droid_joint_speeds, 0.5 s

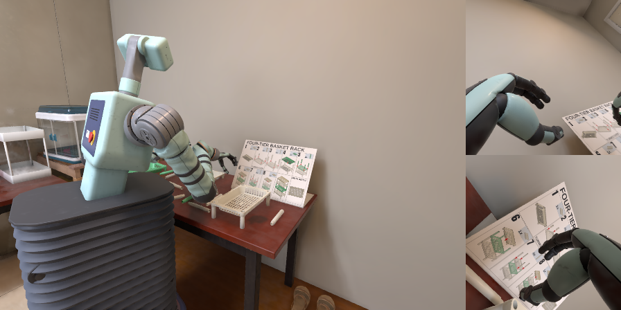R joints 49 2 -41 96 -2 -103 71, 580 11 763, 43 -29 -85, 90 14 41, 55, tips 12 6 105, 20 73 105, 5 73 105. L joints -7 40 1 121 -12 27 55, 457 244 839, 70 -65 -29, -38 0 -92, 38, tips 12 -14 104, 20 -64 105, 5 -65 105. Torso joints 132. Base. Camera -145 -852 1109, 63 74 -24, 76 -64 2

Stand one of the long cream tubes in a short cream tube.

[0.29, 0.16, 0.16, -0.52, 0.80, 0.15, -0.25, 0.32, 0.000, 0.000, 0.000, 0.000, 0.000, 0.000, 0.000, 0.000, 0.000, 0.00, 0.00, 0.00, 0.00, 0.00, 0.00, 0.00, 0.53, 0.000, 0.000, 0.000, 0.000, 0.000, 0.000, 0.000, 0.000, 0.000, 0.000, 0.000, 0.000, 0.000]
